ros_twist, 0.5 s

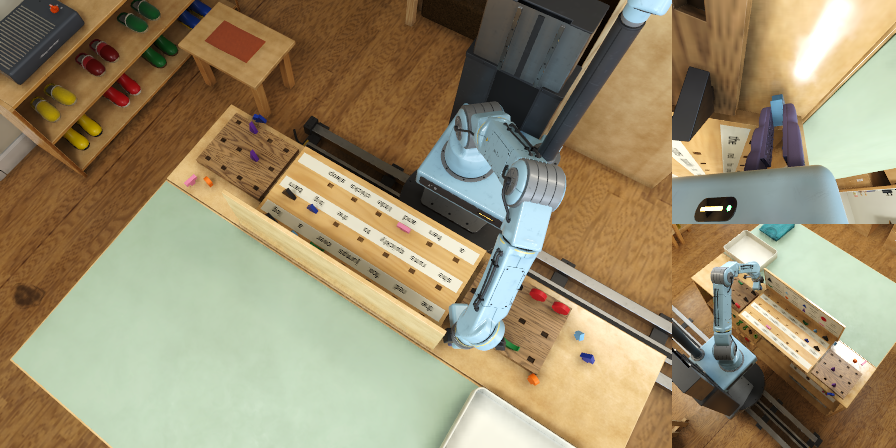R 571 228 11, 10 -14 -98, 82 57 0, 11. Base. Camera 863 173 1342, -27 -26 -93, -57 82 -6

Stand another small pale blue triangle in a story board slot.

twist: {linear: {x: -0.063, y: -0.042, z: 0.087}, angular: {x: 0.03, y: -0.09, z: -0.49}}
gripper: {position: 0.000}
cmd_vel: {linear: {x: 0.000, y: 0.000}, angular: {z: 0.000}}
